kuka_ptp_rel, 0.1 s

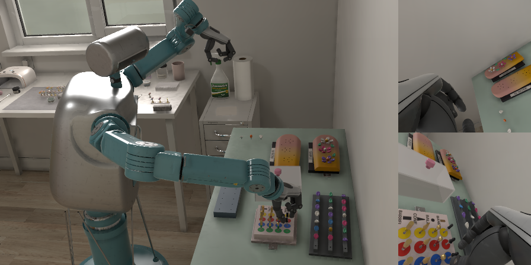R joints -37 113 36 72 139 -44 -47, 608 -489 62, 5 3 -100, 88 47 6, 6, tips 15 31 124, 15 61 126, 7 43 72. L joints 129 21 -60 96 78 -115 69, 515 83 336, 0 0 -100, -100 0 0, 7, tips 18 -31 106, 18 -63 108, 7 -43 74. Torso joints 150. Base. Camera 338 -1524 879, 4 89 -45, 99 -9 -9

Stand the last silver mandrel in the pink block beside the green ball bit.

R: PTP_REL {A1 2.78, A2 -0.06, A3 -0.87, A4 1.57, A5 -1.63, A6 -0.75, A7 2.43}
R: GRIP(5.5)
R: SET_middle({middle_x 0.0, middle_y 0.0, middle_z 1.5})
